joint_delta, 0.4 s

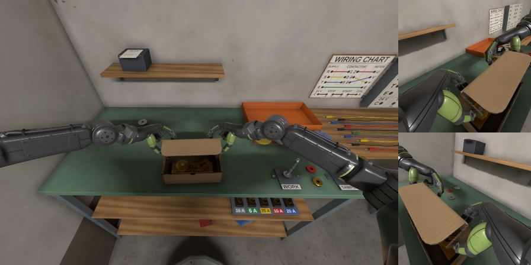R joints 55 50 -60 105 81 -43 23, 496 -86 147, -11 51 -85, 87 47 17, 54, tips 16 13 125, 24 82 125, 6 81 126, -10 41 66, -22 39 59. L joints 95 53 -113 106 101 -16 21, 497 97 149, -10 -50 -86, -87 47 -18, 53, tips 16 -12 125, 24 -81 125, 7 -80 125, -10 -40 66, -21 -39 60. Torso joints 471. Base. Camera 106 -4 594, 72 -3 -69, -5 -100 0

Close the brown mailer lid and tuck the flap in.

R445534497536447578479484t500507499i500496500m500496499r500500498l500500499 L480528470537298572629497t501497500i500501499m499500500r500500500l500500500 T501 B500500500
